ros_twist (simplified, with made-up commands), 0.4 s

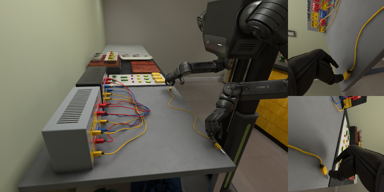R 224 -300 44, -23 -53 -82, 91 -41 0, 11, tips 13 23 104, 13 56 105, 5 36 62, -8 34 55, -18 33 50. L 187 272 43, -5 56 -82, -99 -10 -1, 12, tips 13 -22 105, 13 -56 105, 5 -36 62, -8 -34 56, -18 -32 50. Base. Camera 542 731 460, -11 -89 -44, -99 11 2

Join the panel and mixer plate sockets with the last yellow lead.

right_twist: {linear: {x: -0.011, y: -0.003, z: -0.005}, angular: {x: 0.00, y: 0.01, z: -0.07}}
right_gripper: {position: 0.011}
right_thumb: {thumb_x: 0.000, thumb_y: 0.000, thumb_z: 0.000}
right_index: {index_x: 0.000, index_y: 0.000, index_z: 0.000}
right_middle: {middle_x: 0.000, middle_y: 0.000, middle_z: 0.000}
right_ring: {ring_x: 0.000, ring_y: 0.000, ring_z: 0.000}
right_little: {little_x: 0.000, little_y: 0.000, little_z: 0.000}
left_twist: {linear: {x: -0.012, y: 0.006, z: -0.004}, angular: {x: 0.00, y: 0.00, z: 0.04}}
left_gripper: {position: 0.012}
left_thumb: {thumb_x: 0.000, thumb_y: 0.000, thumb_z: 0.000}
left_index: {index_x: 0.000, index_y: 0.000, index_z: 0.000}
left_middle: {middle_x: 0.000, middle_y: 0.000, middle_z: 0.000}
left_ring: {ring_x: 0.000, ring_y: 0.000, ring_z: 0.000}
left_little: {little_x: 0.000, little_y: 0.000, little_z: 0.000}
cmd_vel: {linear: {x: 0.000, y: 0.000}, angular: {z: 0.000}}
